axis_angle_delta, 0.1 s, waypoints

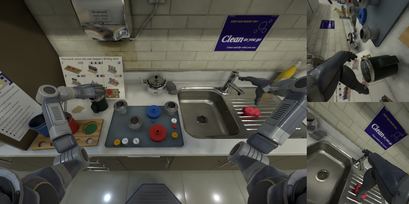R 540 -484 223, 21 0 -98, 98 1 21, 96, tips -12 -11 117, 26 138 102, 4 140 113, -16 134 108, -36 121 88. L 620 366 145, 72 13 -68, -18 98 -1, 96, tips 15 14 122, 21 -108 123, 4 -109 124, -13 -109 121, -28 -105 102. Base. Head 0 49. Camera 113 0 651, 66 0 -75, 0 -100 0

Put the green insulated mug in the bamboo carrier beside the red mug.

right position: 0.0 -0.1 0.0; rotation: -0.13 0.72 0.68 0.4; gripper: 9.5; index: 0.0 0.1 -0.1; middle: -0.2 0.0 0.0; ring: 0.0 -0.1 0.0; little: 0.0 0.0 0.0
left position: 0.0 0.0 -2.0; rotation: 0.41 0.85 -0.32 0.7; thumb: 0.0 0.0 0.0; index: 0.0 -0.1 0.0; middle: 0.0 0.0 0.0; ring: 0.0 0.0 0.0; little: 0.0 -0.1 -0.1
base: 0.0 0.0 0.0
head: 0.0 -0.3
